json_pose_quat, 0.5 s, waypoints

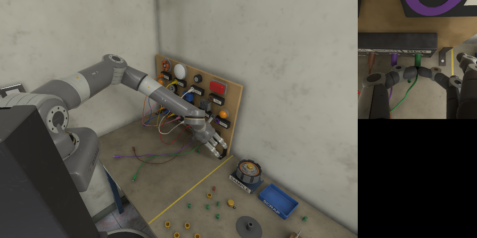R 419 -545 92, 39 -36 -85, -79 -61 -10, 1, tips 0 -13 157, 30 94 176, 0 11 161, -30 95 176. Base. Camera -367 -329 798, 82 -6 -58, -7 -100 0
{"arm": {"position": [0.419, -0.545, 0.092], "rotation": [0.076, 0.856, -0.437, 0.264], "gripper": 0.001, "thumb": [0.000, -0.013, 0.157], "index": [0.030, 0.094, 0.176], "middle": [0.000, 0.011, 0.161], "ring": [-0.030, 0.095, 0.176]}, "base": [0.000, 0.000, 0.000]}

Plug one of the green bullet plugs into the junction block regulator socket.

{"arm": {"position": [0.400, -0.523, 0.102], "rotation": [0.077, 0.854, -0.439, 0.268], "gripper": 0.010, "thumb": [0.000, -0.019, 0.158], "index": [0.030, 0.120, 0.161], "middle": [0.000, 0.016, 0.160], "ring": [-0.030, 0.120, 0.161]}}
